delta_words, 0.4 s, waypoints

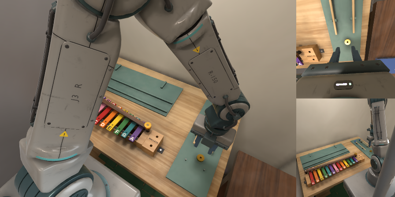R 189 519 263, -2 100 0, 84 1 -54, 36. Camera 1436, 0 73 68, 100 -1 0

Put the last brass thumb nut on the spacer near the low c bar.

R right 6 down 71 near 4 tipaway 0
